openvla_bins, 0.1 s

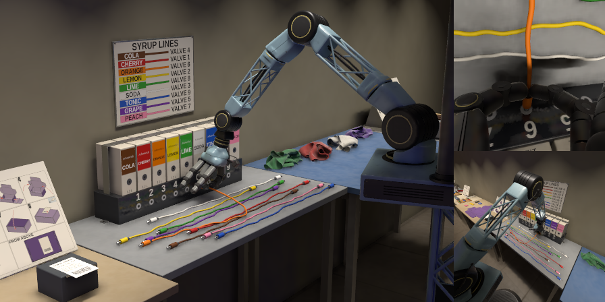R -74 145 2472, -29 94 20, -61 -2 -79, 0, tips 0 -14 159, 30 119 162, 0 10 160, -30 115 165. Base. Camera 781, 0 -97 -24

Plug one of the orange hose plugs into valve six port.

128 128 129 128 125 129 0 128 128 128 128 128 128 128 128 128 128 128 128 128 128 128
